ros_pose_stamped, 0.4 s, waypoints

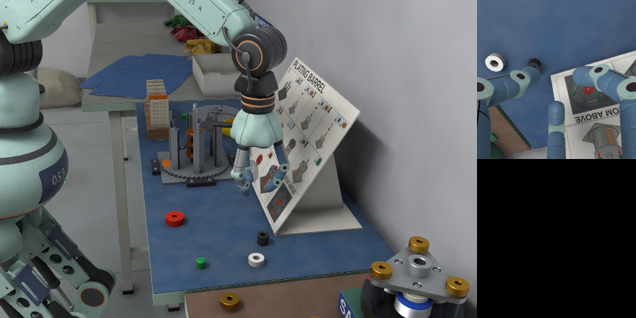R 545 -211 107, 1 2 -100, 53 85 2, 37, tips 0 -26 147, 23 13 146, -23 13 146. Base. Camera 585 -1061 556, -8 90 -43, 99 10 3
pose: {position: {x: 0.5447, y: -0.2108, z: 0.1072}, orientation: {x: 0.273, y: 0.962, z: 0.009, w: 0.004}}
gripper: {position: 0.0369}
thumb: {thumb_x: 0.0000, thumb_y: -0.0263, thumb_z: 0.1466}
index: {index_x: 0.0233, index_y: 0.0131, index_z: 0.1463}
middle: {middle_x: -0.0228, middle_y: 0.0132, middle_z: 0.1464}
base: {forward: 0.0000, left: 0.0000, turn_left: 0.000}

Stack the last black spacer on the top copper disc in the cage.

pose: {position: {x: 0.5659, y: -0.2460, z: 0.0512}, orientation: {x: 0.308, y: 0.951, z: 0.002, w: 0.004}}
gripper: {position: 0.0370}
index: {index_x: 0.0235, index_y: 0.0131, index_z: 0.1462}
middle: {middle_x: -0.0232, middle_y: 0.0134, middle_z: 0.1470}
base: {forward: 0.0001, left: -0.0002, turn_left: 0.000}
